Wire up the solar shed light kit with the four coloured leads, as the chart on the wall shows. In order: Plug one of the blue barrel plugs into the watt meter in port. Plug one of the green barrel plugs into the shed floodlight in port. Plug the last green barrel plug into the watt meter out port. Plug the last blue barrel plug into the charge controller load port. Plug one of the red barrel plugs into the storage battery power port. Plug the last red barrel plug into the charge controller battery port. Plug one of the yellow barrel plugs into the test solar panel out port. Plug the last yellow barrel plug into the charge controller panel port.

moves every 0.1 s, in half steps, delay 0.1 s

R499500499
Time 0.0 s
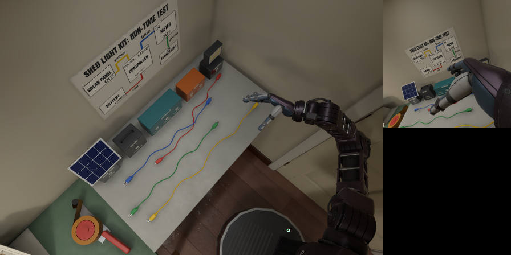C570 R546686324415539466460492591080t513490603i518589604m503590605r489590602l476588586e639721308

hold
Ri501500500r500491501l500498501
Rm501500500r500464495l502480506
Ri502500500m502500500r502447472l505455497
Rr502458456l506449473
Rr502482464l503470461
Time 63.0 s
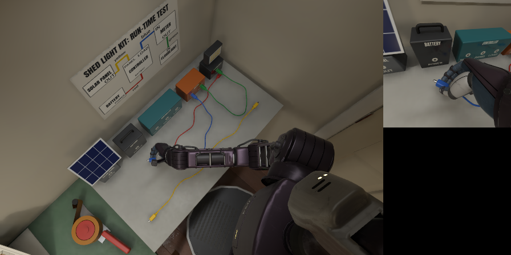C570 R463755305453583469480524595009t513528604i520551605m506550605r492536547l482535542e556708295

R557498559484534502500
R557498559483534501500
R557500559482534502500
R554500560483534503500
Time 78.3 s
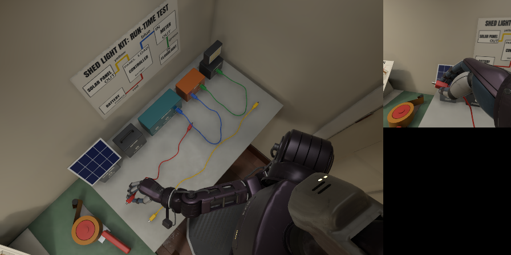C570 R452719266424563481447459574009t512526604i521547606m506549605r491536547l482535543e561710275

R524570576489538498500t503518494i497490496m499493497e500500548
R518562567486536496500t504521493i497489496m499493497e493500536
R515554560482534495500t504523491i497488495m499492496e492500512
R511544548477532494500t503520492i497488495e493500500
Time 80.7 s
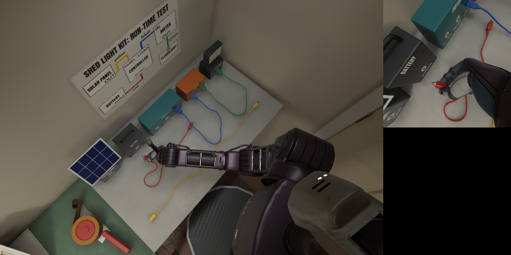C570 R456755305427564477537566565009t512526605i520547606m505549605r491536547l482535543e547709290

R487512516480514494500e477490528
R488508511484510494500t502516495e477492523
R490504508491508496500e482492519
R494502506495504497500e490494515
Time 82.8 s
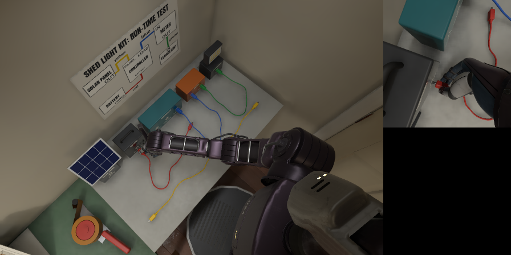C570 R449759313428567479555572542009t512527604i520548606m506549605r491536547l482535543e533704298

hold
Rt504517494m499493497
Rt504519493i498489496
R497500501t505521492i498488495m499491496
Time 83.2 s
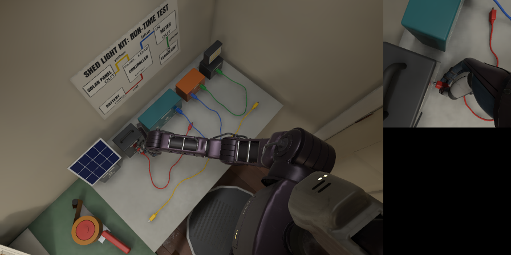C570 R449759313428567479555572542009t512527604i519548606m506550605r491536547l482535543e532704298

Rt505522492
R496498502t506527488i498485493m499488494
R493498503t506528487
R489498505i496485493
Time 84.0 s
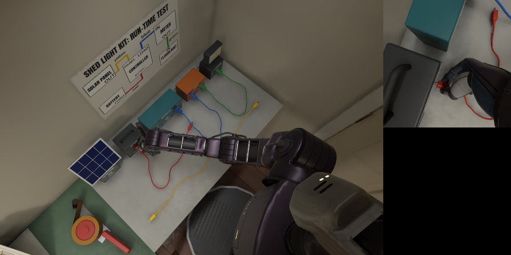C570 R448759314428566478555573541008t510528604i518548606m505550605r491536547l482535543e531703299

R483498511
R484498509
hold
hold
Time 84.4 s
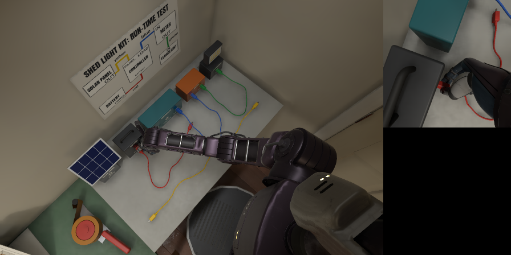C570 R447759315429566478555573541008t510529604i517548606m505550605r491536547l482535543e530702299

R488498504
Rt509526488i499483493m499487493
R493500503
R498500499
R502500497
R503500495t507520492i500485494m501490495
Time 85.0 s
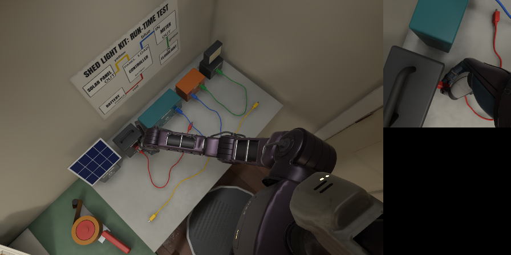C570 R447759315428566478555573541008t510528604i517548606m504550605r491536547l482535543e530703299

Rt502507498i500495499m500497499
Rt499499500i499501500m499501500
Rt499498500i499503500m499503500
Rt499496500i499505500m499505500
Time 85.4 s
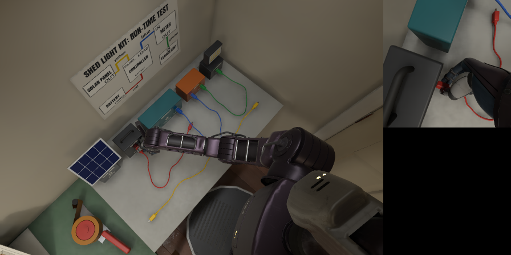C570 R447759315428566479555573542010t510526604i517549606m504551605r491536547l482535543e531703299

Rt501495500i501509499m501507500r500498502l500498502
Rt502496500i502506499m501504500r500498503l500499502
Rt502499500i503503499m502501500r500499506l500499504
Rt502500500i502500500r500499505
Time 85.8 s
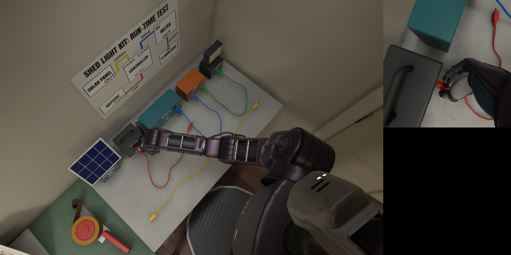C570 R447759314428566478555573541022t511522604i517557605m504557605r492534549l482534544e531703299

hold
Rr500500502l500500501
Rl500500501
Rr500500501l500500501
Rr500500501l501500501
R501496498503500502500
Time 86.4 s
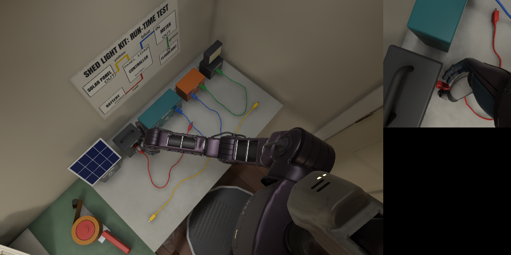C570 R447759315428566479555573541022t512522604i519557605m505556605r492534555l481534548e531703299

R503490499509498504500
R510484499516494508500l500500501
R518480498521492512500
R527476496527488513500t500498500i500502500m500502500
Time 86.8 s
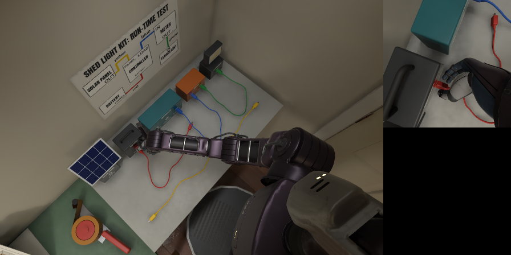C570 R448756315426565482551571548022t512522604i519557605m505556605r492534555l482534549e533704299

R528476497532486509500l500499501e552510508
R530480498537482503500
R526484501535482497500
R526488501534480492500
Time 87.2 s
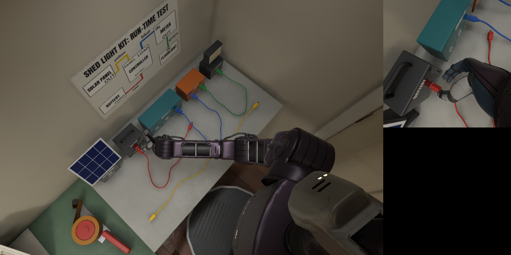C570 R454752315425565488541560568026t512520604i519559605m505558605r492534555l482533550e543706300

R524492504534480489500
R525494502535480487500e520504492
R525494502535480487500e520508473
R523494501533482486500e523512462
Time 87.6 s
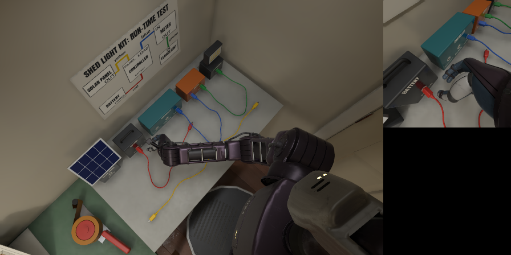C570 R459751316431572494534539585026t512520604i519559605m505558605r492534555l482533550e548707301

R525494502533482486500e522510467
R525494502533482486500e524508475
R524496504533480486500e525504481
R523496506532478485500e524502492
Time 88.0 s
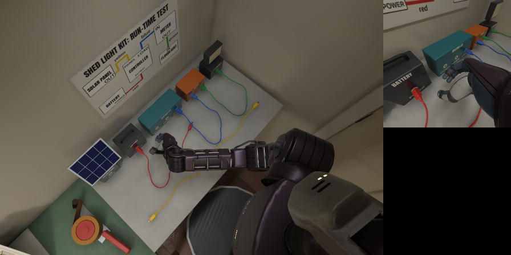C570 R465750317439579503525516595026t512520604i519559605m505558605r492534555l482533550e553708294

R524496507530478484500e526502493
R524496507529478481500e525502495
R524498507528478480500e526502491
R523500508526476479500e525500495
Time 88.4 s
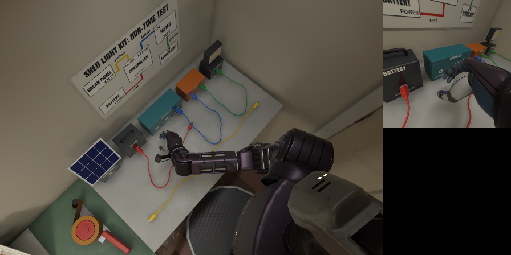C570 R470749319448584511510493599026t512520604i519559605m505558605r492534555l482533550e558709293

R522500510522476478500e524500492
R521500512520476477500e524498499
R521498512521476476500e523494513
R523500513521474476500
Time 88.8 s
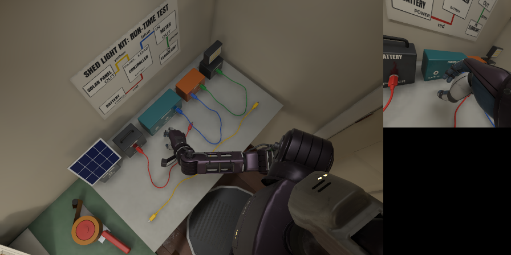C570 R475749322459590517491478597026t512520604i519559605m505558605r492534555l482533550e563709291

R523502513519476474500
R521502512518476473500
R520502513516476472500
R520502513516474472500
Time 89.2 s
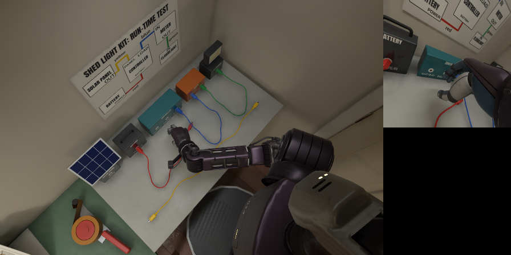C570 R480750325472593523470469590026t512520604i519559605m505558605r492534555l482533550e567707297

R520502513515476474500
R519502515515476474500
R519504515513476473500
R519504515514476471500
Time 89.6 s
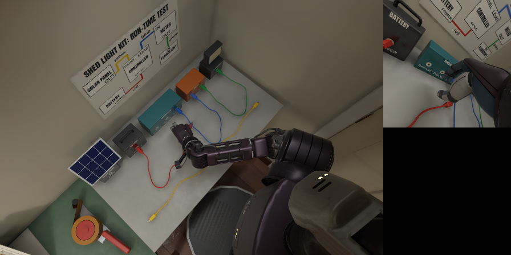C570 R485750328485594529450467580026t512520604i519559605m505558605r492534555l482533550e570704304

R517504514514478471500
R517504514514476471500
R517504514513476473500
R519504515512476472500
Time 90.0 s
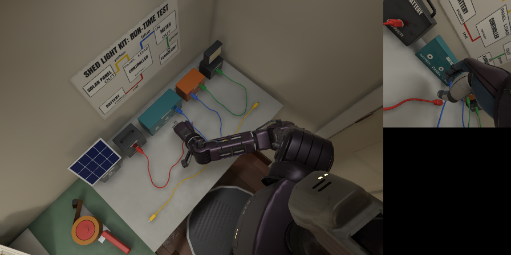C570 R489751332498593537431472567026t512520604i519559605m505558605r492534555l482533550e571701310

R519504515512478472500
R519506515513478473500e503480535
R517506514514478476500
R516504513513478477500
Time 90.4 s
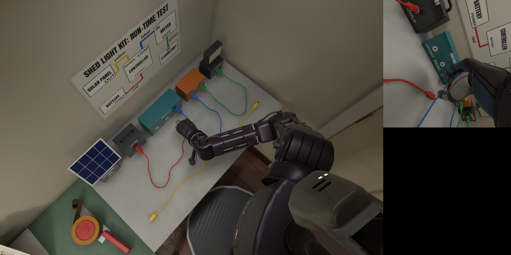C570 R493752335509588546417481553026t512520604i519559605m505558605r492534555l482533550e572698317

R513504509509482479500
R510502507508486484500
R507502504506490487500
R503502502504494493500
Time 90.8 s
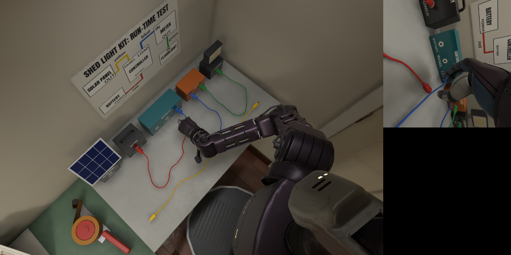C570 R496753337514584553410489541026t512520604i519559605m505558605r492534555l482533550e573695321

R502500501
hold
hold
hold
R494510494492498502500
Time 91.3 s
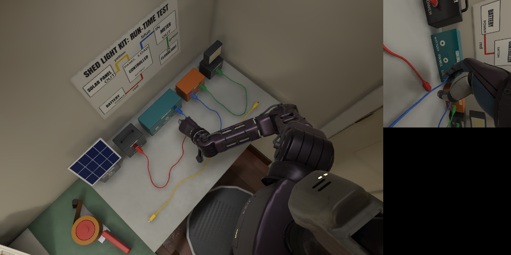C570 R496753338515583554409490540026t512520604i519559605m505558605r492534555l482533550e573694322

R489518488483498503500
R487524487479500506500
R487524487479500506500
R491526489483498503500
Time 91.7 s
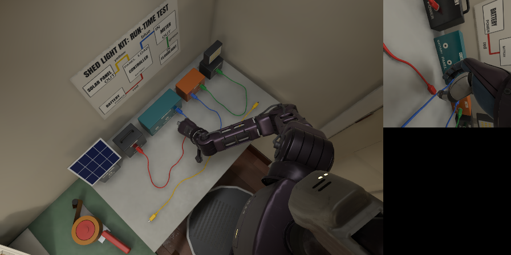C570 R495756336513587547409492540026t512520604i519559605m505558605r492534555l482533550e572695322

R493528493489498502500
R498532496
R502532501
R505524511
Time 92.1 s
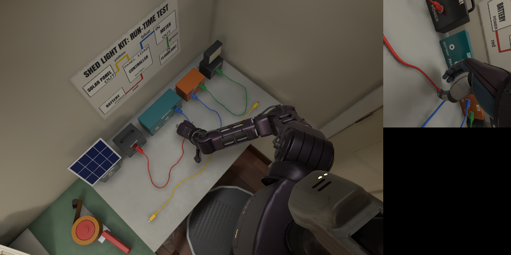C570 R493762335510591540409493540026t512520604i519559605m505558605r492534555l482533550e571696321

R508516520
R511510527
R514506526
R509502518
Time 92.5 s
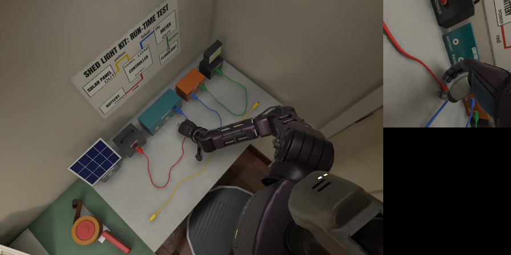C570 R495766338511591540409493540026t512520604i519559605m505558605r492534555l482533550e571695321

R505500511
R501500506
hold
hold
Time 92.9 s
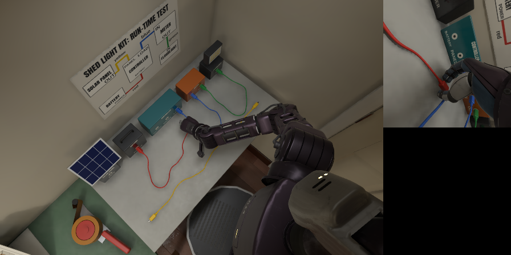C570 R497766341510591539409493540026t512520604i519559605m505558605r492534555l482533550e572694322

Rt500505500i500495500m500496500
hold
Rt500505500i500495500m500495500
Rt500504500i500494500m500495500
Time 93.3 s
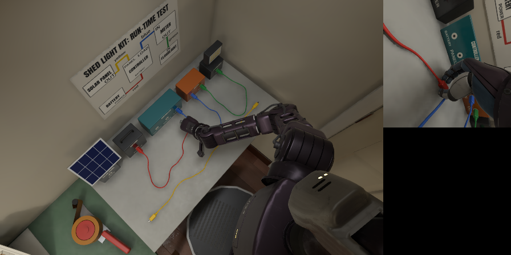C570 R496766342510591540409493540019t513524604i519555606m505555605r492534555l482533550e572694322

Rt500503500i500494500m500495500
Rt500504500i500494499m500495500
Rt500499500i500493499m500499500
Rt500501500i500498500m500499500
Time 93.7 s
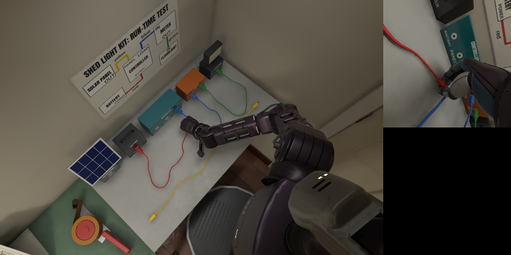C570 R496766342510591540409493540011t513526605i520550606m505550606r492534555l482533550e572694322

Rt501509497i499495498m500495498r500500499l501500499
Rt502518494i499492496m500492496r500500497l501500498
Rt502522492i498489496m499490495
Rl501500498
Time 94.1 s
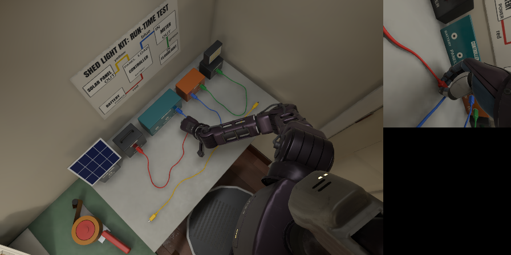C570 R496766342510591540409493540009t513527604i520548605m506549605r492534554l482533549e572694322

Rr500500498l501500498
Rr500500498
Rm500490496r500500498l500500498
hold
R498500496501500498500t503521492i499489496r500500498l500500498
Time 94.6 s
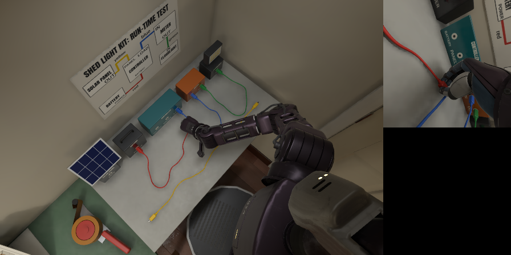C570 R496766341510591540409493540009t512527604i519548605m505549605r492534551l483533546e572694322

R494496487501498496500
R488492475500492493500
R481484463499484490500t502519494i498490497m499491496r500501498l500501499e485494512
R478482461500478486500t502516495i498492497m499492497
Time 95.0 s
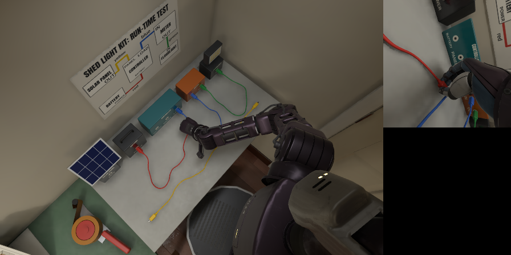C570 R496765339512591540408495538008t513527604i520548606m505549605r492533549l482533545e571695322

R476480467502470482500l500501499
R477482473502464482500r500501499l500501499
R480482480504462483500t502517494m500492496
R481482482503462485500
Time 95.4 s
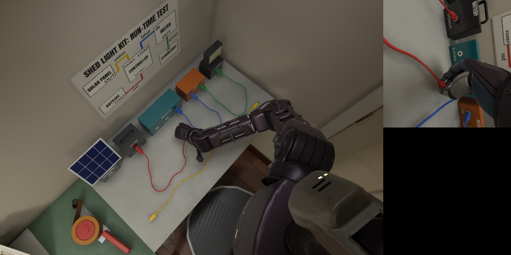C570 R491762333513589543402505519009t513527605i520548606m505549606r492535548l482534543e568693325

R479482481503464485500r499501499
R479484481503464485500
R479486481504462483500
R478486483503462485500
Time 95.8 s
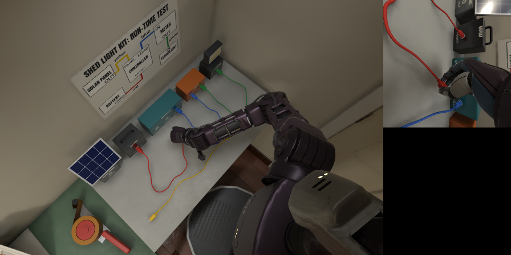C570 R487758330511587549401516494009t513527605i520548606m505549606r491536547l482535543e563689330

R478486483503462485500
R475486483502462487500
R471488486502462487500
R469492489501462488500
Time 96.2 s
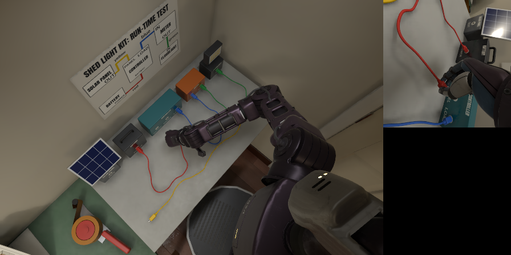C570 R483756326506584553409526469009t513527605i520548606m505549606r491536547l482535543e558686334

R466494490502460489500
R465496491501462491500
R464498496499466490500
R466502501499472490500
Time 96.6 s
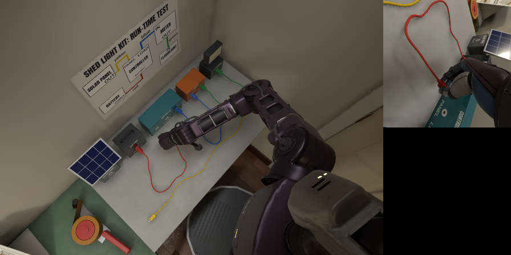C570 R476754325498583555422533446009t513527605i520548606m505549606r491536547l482535543e551683336

R468506505498476492500
R472506506497482493500
R479504506497488493500
R488502504498494496500
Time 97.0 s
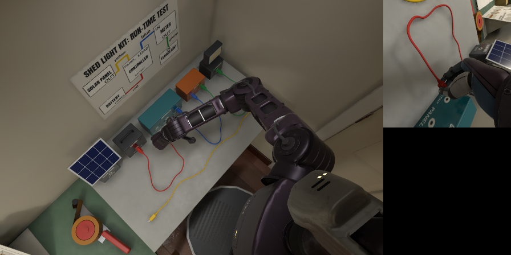C570 R469756326493584553435537434009t513527605i520548606m505549606r491536547l482535543e543681337

hold
R499500497500498500500
hold
hold
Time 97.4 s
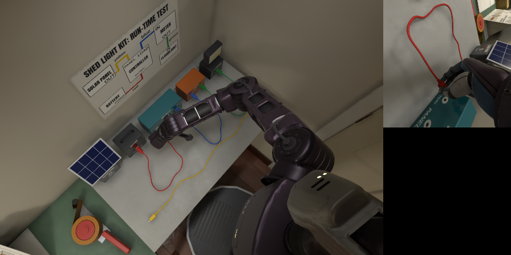C570 R468756326493585552438537431009t513527605i520548606m505549606r491536547l482535543e541680337

R501504506
R502508516502502501500
R501510520
R499508519
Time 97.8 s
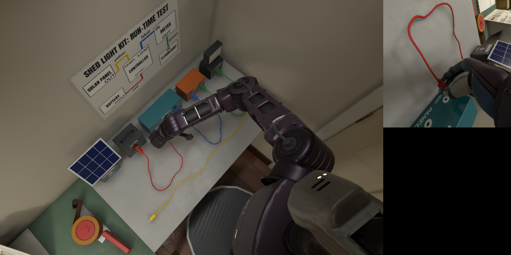C570 R468757328493585552437537431009t513527605i520548606m505549606r491536547l482535543e541680337

R497506512
R494502508
R492500504
R492498504
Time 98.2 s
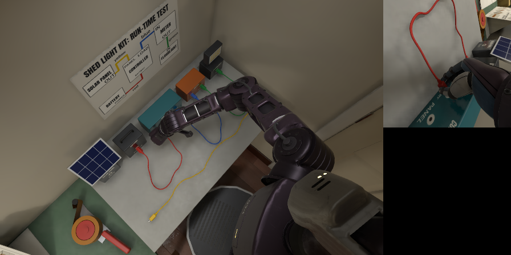C570 R468758331493585553437538432009t513527605i520548606m505549606r491536547l482535543e540680337

R492500504
R492498504t501516494i499493497
R495498504
Rt499517494i499492497
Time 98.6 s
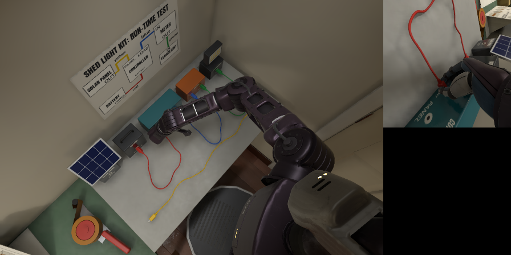C570 R466758332493585553437537432009t514527605i520549606m505548605r491536547l482535543e539680337

Rt500519493i498491497m499491496
Rt500521492i498490496m499490495
Rt500522492i497489496
R498500503503498502500t501526489i497487495m499488493
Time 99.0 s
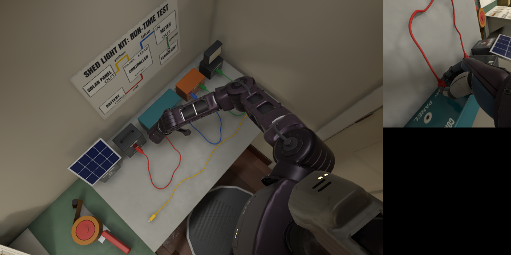C570 R466758332493585553437537432009t514527604i521549606m505548605r491536547l482535543e539680337

R496500507506496506500t501527488m499487493
R494500508509496508500i497486494
R493498510511494512500
R492498512511494512500
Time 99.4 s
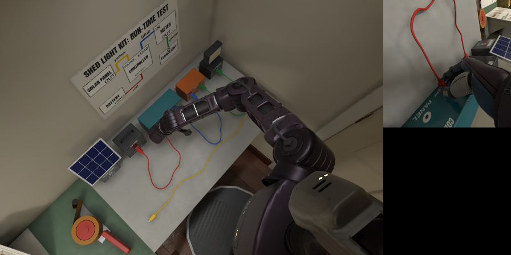C570 R466758333490583555437537432008t514528604i520549606m504548605r491536547l482535543e539680337

R491498513511494512500
R490498515511496509500
R490498515t499526489
R488496514
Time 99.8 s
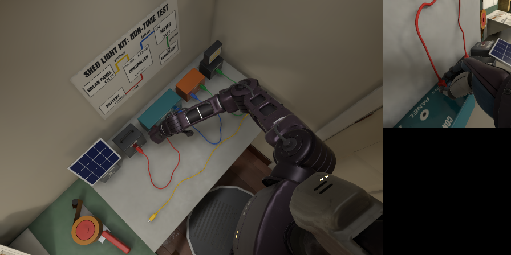C570 R465758334482578559437537431008t514528604i519549606m504549605r491536547l482535543e542681336

hold
hold
Rt498525489
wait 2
R490500515t497525488
R491500513
R493500507
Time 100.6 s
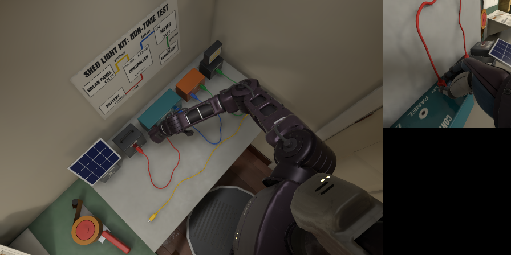C570 R465758334481578560438538431008t515528604i519549606m504549605r491536547l482535543e542681336

R497500501t496525489
R499500497
R502500497t497520492i499489496m501490495
Rt499507498i500497499m500496499
